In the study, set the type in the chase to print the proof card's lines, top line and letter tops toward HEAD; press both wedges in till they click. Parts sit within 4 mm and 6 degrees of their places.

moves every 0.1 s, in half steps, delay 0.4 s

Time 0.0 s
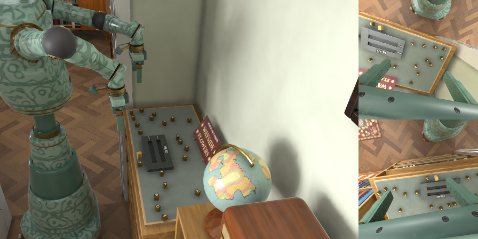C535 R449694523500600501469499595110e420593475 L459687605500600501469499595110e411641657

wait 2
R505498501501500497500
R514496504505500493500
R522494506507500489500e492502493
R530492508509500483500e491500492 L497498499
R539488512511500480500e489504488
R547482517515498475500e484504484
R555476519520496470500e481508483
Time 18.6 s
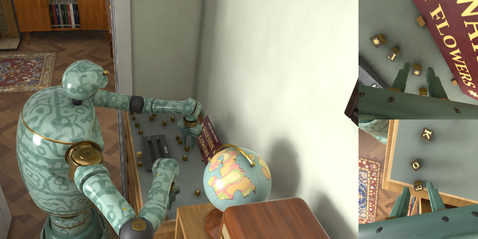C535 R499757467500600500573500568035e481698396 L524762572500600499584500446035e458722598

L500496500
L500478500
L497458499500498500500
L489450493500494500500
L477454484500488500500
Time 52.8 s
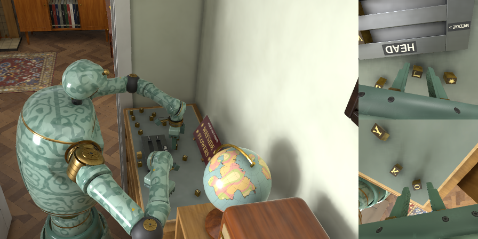C535 R493757477500600500587500451035e488706404 L507762573500600500511500599019e451705619

L497460499500502500500
L492448493500512500500
L480452486500526500500
L462466471500552500500
L445482458500574500500
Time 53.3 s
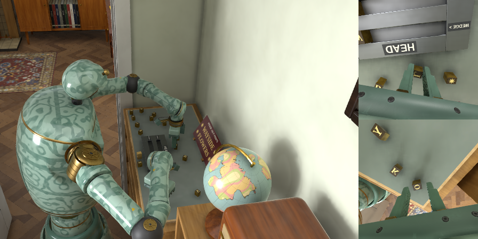C535 R493757477500600500587500451035e488706404 L507760573500600500512500599019e451702620

L434492446500592500500e499520498
L426496441500602500500e501526495
L428502444501600502500e506526490
L437502451501586502500e506522487
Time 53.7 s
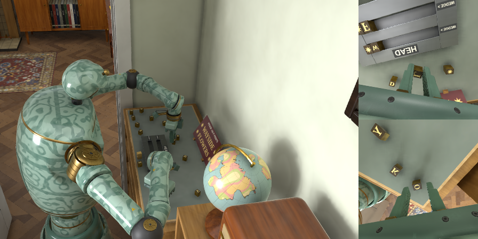C535 R493757477500600500587500451035e488706404 L502752569500600500538500593019e451699621

L456504463500562500500
L473506477500540500500
L485506490500518500500
hold
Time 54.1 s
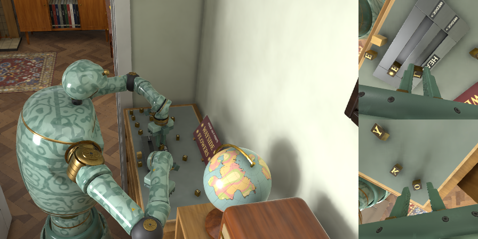C535 R493757477500600500587500451035e488706404 L487752557500600500589500546019e452705619

hold
hold
R497512499 L502510499
R495524499500498500500 L503520498
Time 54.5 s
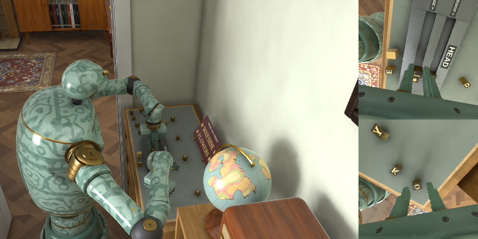C535 R493757477500600500587500451035e488706404 L482753553500600500598500522019e452707618

R495530499 L502524499
R496528500 L502522499
R496520500 L499520498
R498512501500500500473 L499516498
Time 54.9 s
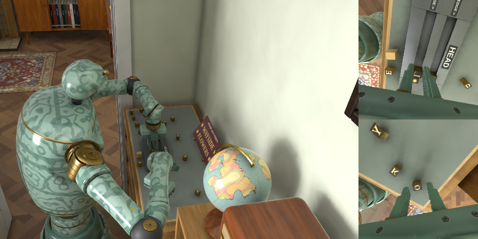C535 R493759476500600500588500452035e487707403 L482755553500600500597500522019e452708617

L501510497
R500500500 L500506496
hold
L499502498
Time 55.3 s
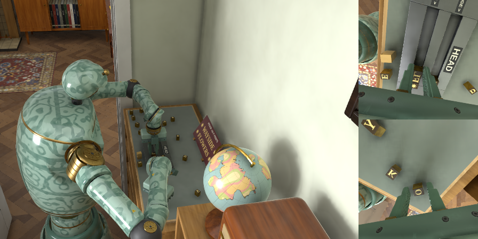C535 R492764477500600500588500452033e487709404 L483759553500600500597500522019e451712617

hold
hold
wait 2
L500498500
hold
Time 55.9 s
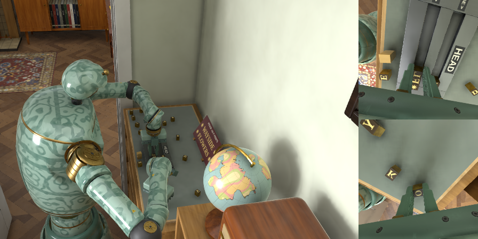C535 R492764477500600500588500452019e487709404 L483760552500600500597500522019e451712617

hold
hold
L500500500500500500510
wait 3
R499492498 L497492499
R499472498 L497476499
R499454505 L496466505500502500500
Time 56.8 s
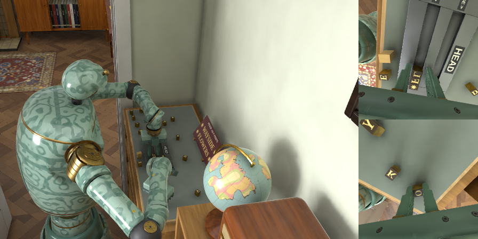C535 R492764477500600500588500452019e487709404 L483760552500600500597500522029e451712616

R497450518500496500500 L492468518500508500500
R493460539500490500500 L485478539500518500506
R491472568500482500500 L474488566500532500500
R487486593500476500500 L461498592500544500500e426518568
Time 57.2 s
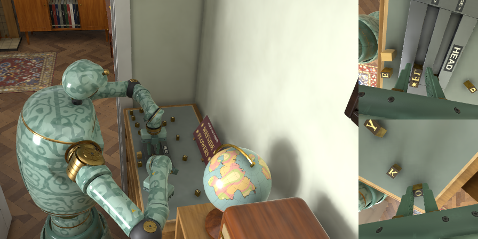C535 R492759477500600500588500452019e487707404 L483756552500600500598500522029e452709617

R485494613500470500500 L454500612500552500500e404526577
R483498621500468500500 L452500620500558500500
R484500623502468499500 L450500621500560500500
R484500623503468501500 L450500621500560500500
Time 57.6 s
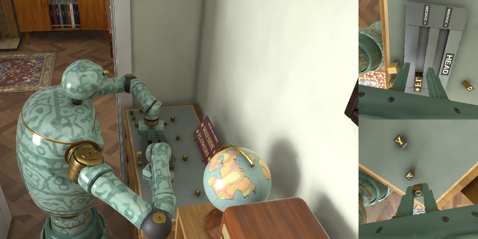C535 R491753489500600500593500463019e498708417 L478753565500600500600500501035e442709627

R483498621503468501500 L449502620500558500500
R484498623502468499500 L449502622503558501500
R484500623502468499500 L450500621503558501500
R483500618503468501500e487494616 L453500618502558499500
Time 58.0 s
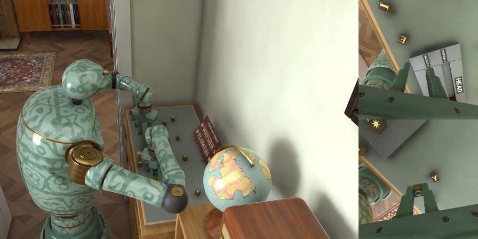C535 R487753515500600499599500485019e508709446 L467753590500600499591499459035e418712642

R484498609503472501500e480496602 L456504607502554499500
R489500589503476501500 L463508588502544499500
R493502564502484499500 L473508562500532500500
R496504537502490499500 L483508535500520500500
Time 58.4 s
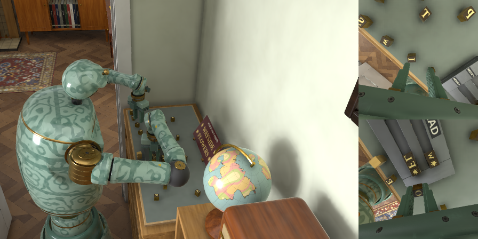C535 R483753541500600499600500509019e508706473 L457753616500600499566500425035e392708648

R499502514 L495504515
hold
R502500499
hold
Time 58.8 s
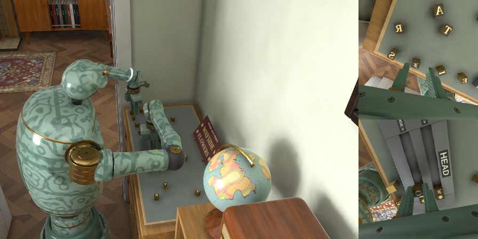C535 R481753555500600499598500522019e504705486 L451755630500600499546499411035e381703648

R499504498 L499504498
R500512496500498500500 L503514498
R500520496 L505524497500498500500
R500524496501498502500 L503528498
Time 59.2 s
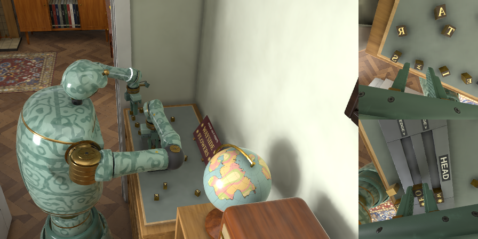C535 R481754556500600500598500522019e504705486 L451755631500600500546500411035e381703648

R500522496 L502526499
R501518497 L502518499
R501516497 L500510500500500500473
R501512497
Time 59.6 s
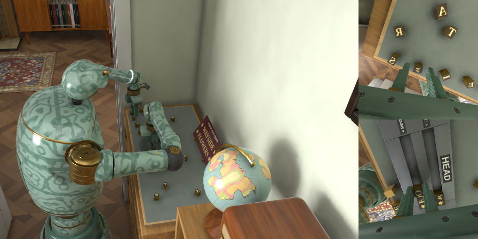C535 R481758555500600500597500523019e504707485 L451760630500600500546500411035e381705648

R501506495
hold
R501500497499500498500
hold
